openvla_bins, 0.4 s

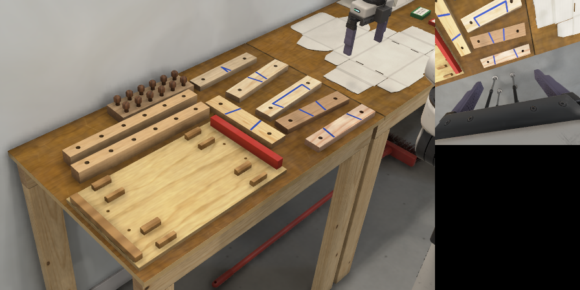R 374 -261 1494, -4 78 63, 78 -37 51, 110. Base. Camera 994, 4 -78 -63

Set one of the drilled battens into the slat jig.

128 128 128 128 128 128 255 201 138 141
